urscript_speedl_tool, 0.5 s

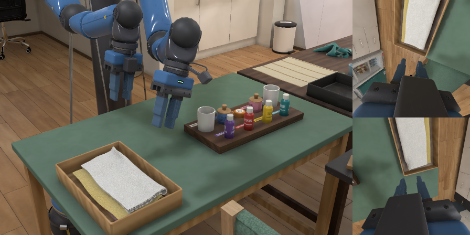R -161 466 1047, -14 98 -15, -77 -21 -60, 30. L -35 468 885, -24 91 -34, 72 41 56, 30. Base. Camera 1458, 0 46 89, 100 1 0

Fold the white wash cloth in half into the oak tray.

speedl(in_tool([0.001, 0.015, -0.075, 0.00, 0.00, 0.00]), a=5) # right
rq_move(173) # right
speedl(in_tool([-0.010, -0.032, -0.069, 0.00, 0.00, 0.00]), a=5) # left
rq_move(174) # left
set_base([0.000, 0.000, 0.000])
